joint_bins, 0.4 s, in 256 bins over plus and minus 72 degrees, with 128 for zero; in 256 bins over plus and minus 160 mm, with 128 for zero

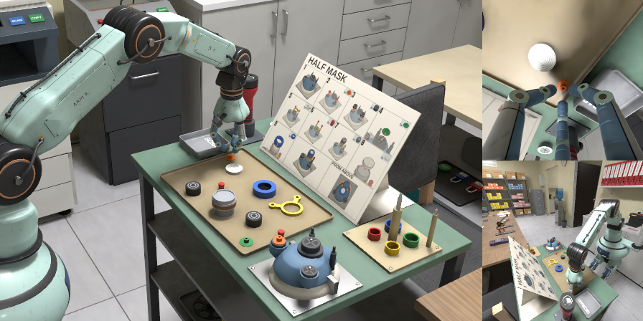R joints -17 47 65 -3 59 -77, 590 185 46, 1 0 -100, -10 99 0, 23, tips 0 -20 146, 17 10 147, -17 10 147. Torso joints 243. Base. Camera -190 -1086 896, 46 72 -52, 85 -52 3

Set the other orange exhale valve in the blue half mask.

128 131 128 128 125 128 42 128 128 128 128 128 128 128 128 128 128 128 128 128
